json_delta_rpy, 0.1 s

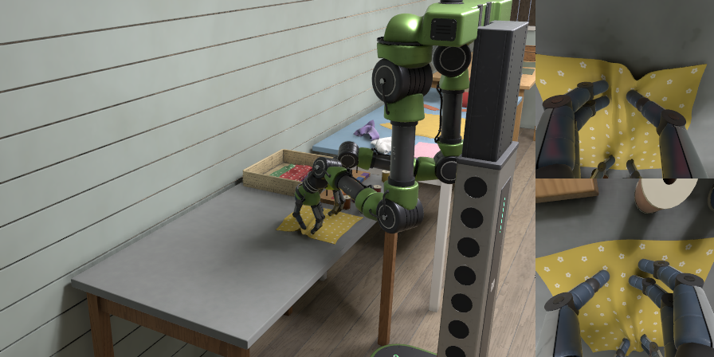R 432 -91 17, 0 0 -100, -100 -2 0, 30, tips 0 -29 145, 12 26 146, -12 12 146. L 431 78 18, 1 0 -100, 100 1 1, 22, tips 0 11 146, 12 -29 147, -12 -28 146. Base. Camera -458 1764 897, 49 -80 -35, -85 -52 -1

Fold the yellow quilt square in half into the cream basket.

{"right": {"grip": 0.00, "thumb": {"thumb_x": 0.0, "thumb_y": 9.7, "thumb_z": -6.5}, "index": {"index_x": 0.0, "index_y": -8.2, "index_z": -3.3}, "middle": {"middle_x": 0.0, "middle_y": -8.1, "middle_z": -4.6}}, "left": {"position": {"x": 0.5, "y": 0.0, "z": -0.2}, "grip": 0.00, "thumb": {"thumb_x": 0.0, "thumb_y": -13.8, "thumb_z": -7.8}, "index": {"index_x": 0.0, "index_y": 11.0, "index_z": -3.0}, "middle": {"middle_x": 0.0, "middle_y": 11.0, "middle_z": -3.0}}}
